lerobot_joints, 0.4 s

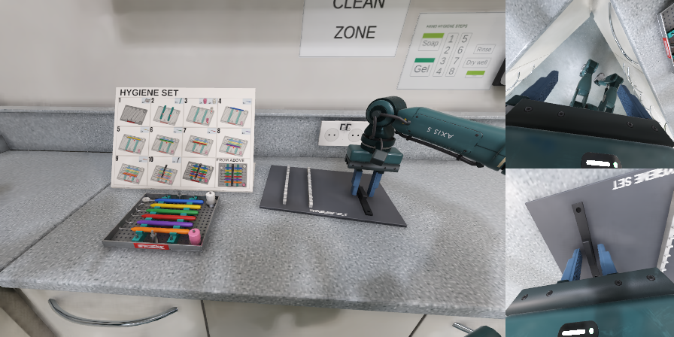R joints 112 72 -103 88 -84 98 46, 450 -459 909, 0 0 -100, 51 86 0, 30. L joints 154 60 -116 122 -49 100 -104, 299 245 1045, 1 0 -100, 30 -96 0, 110. Torso joints 261. Base. Head -19 28. Camera 115 -30 1218, 83 -29 -47, -33 -94 0
{"right_j1.pos": 111.5, "right_j2.pos": 71.9, "right_j3.pos": -103.0, "right_j4.pos": 87.6, "right_j5.pos": -83.9, "right_j6.pos": 97.9, "right_j7.pos": 46.2, "right_grip.pos": 28, "left_j1.pos": 153.7, "left_j2.pos": 59.8, "left_j3.pos": -116.4, "left_j4.pos": 122.2, "left_j5.pos": -49.2, "left_j6.pos": 100.3, "left_j7.pos": -104.0, "left_grip.pos": 100, "t1.pos": 261.2, "forward.pos": 0.0, "left.pos": 0.0, "turn_left.pos": 0.0, "pan.pos": -19.4, "tilt.pos": 27.8}

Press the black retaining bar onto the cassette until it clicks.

{"right_j1.pos": 111.2, "right_j2.pos": 72.0, "right_j3.pos": -102.9, "right_j4.pos": 87.4, "right_j5.pos": -83.7, "right_j6.pos": 97.3, "right_j7.pos": 45.9, "right_grip.pos": 0, "left_j1.pos": 153.7, "left_j2.pos": 59.8, "left_j3.pos": -116.4, "left_j4.pos": 122.2, "left_j5.pos": -49.2, "left_j6.pos": 100.3, "left_j7.pos": -104.0, "left_grip.pos": 100, "t1.pos": 261.2, "forward.pos": 0.0, "left.pos": 0.0, "turn_left.pos": 0.0, "pan.pos": -19.3, "tilt.pos": 27.8}
